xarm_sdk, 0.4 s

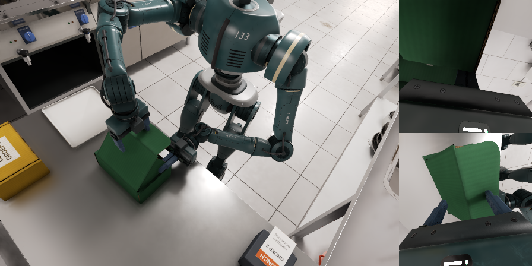R 528 -30 193, -9 1 -100, -99 5 9, 89. L 521 69 104, 100 -8 2, 8 100 2, 2. Base. Camera 803 318 806, -55 -27 -79, -58 80 13
right.set_servo_cartesian([527.7, -30.3, 192.6, 174.8, 0.6, -93.2])
right.set_gripper_position(691)
left.set_servo_cartesian([521.0, 69.0, 103.9, 45.7, 88.7, 41.0])
left.set_gripper_position(16)
base.move(0.0, 0.0, 0.0)

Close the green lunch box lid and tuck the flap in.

right.set_servo_cartesian([545.4, -31.1, 149.0, 173.6, 0.5, -93.2])
right.set_gripper_position(552)
left.set_servo_cartesian([522.5, 69.1, 105.3, 87.6, 89.1, 83.3])
left.set_gripper_position(0)
base.move(-0.1, -0.1, 0.0)
